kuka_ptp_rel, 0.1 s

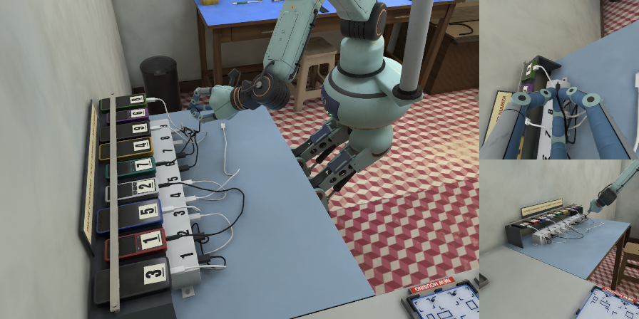R joints -40 39 89 -80 69 -48, 565 207 111, 65 -60 -47, -35 31 -88, 2, tips 0 -13 146, 7 2 145, -6 1 145. Torso joints 203. Base. Camera 655 1061 672, -18 -73 -66, -97 25 0

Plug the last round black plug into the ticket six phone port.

PTP_REL {A1 0.18, A2 -0.78, A3 2.81, A4 -4.29, A5 -1.14, A6 2.25}
GRIP(0.0)
